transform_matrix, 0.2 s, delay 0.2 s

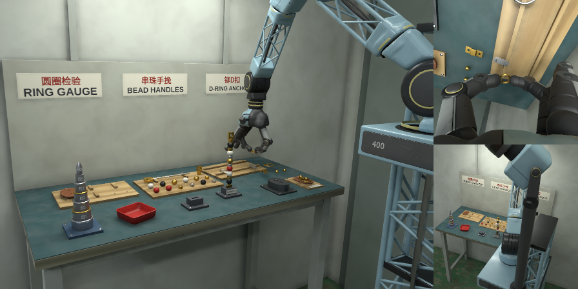R 138 -665 898, 1 0 -100, 37 -93 1, 15, tips 0 -21 157, 30 109 170, 0 17 160, -30 108 170. Base. Camera 975 553 1257, -47 -86 -22, -88 48 3
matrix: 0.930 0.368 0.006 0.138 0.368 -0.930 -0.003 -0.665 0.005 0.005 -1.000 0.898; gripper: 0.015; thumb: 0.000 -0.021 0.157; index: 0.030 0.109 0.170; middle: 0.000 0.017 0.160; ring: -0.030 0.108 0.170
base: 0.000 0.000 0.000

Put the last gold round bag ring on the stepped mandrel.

matrix: 0.873 0.487 0.009 0.191 0.487 -0.873 0.001 -0.644 0.008 0.003 -1.000 0.981; gripper: 0.000; thumb: 0.000 -0.019 0.156; index: 0.030 0.115 0.165; middle: 0.000 0.014 0.159; ring: -0.030 0.106 0.171
